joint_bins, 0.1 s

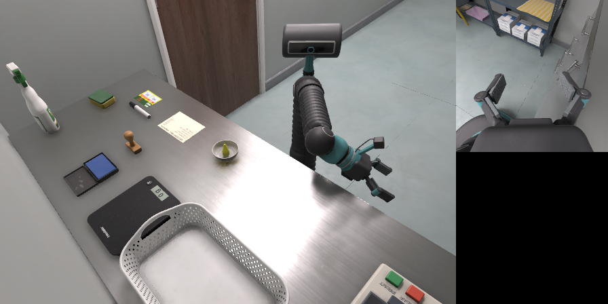R joints 49 -16 98 58 80 97, 441 -138 2, 78 37 -50, 49 -87 12, 96. Torso joints 66. Camera 601 -797 730, -57 43 -70, 68 73 -10

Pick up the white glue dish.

128 128 128 128 128 128 255 128
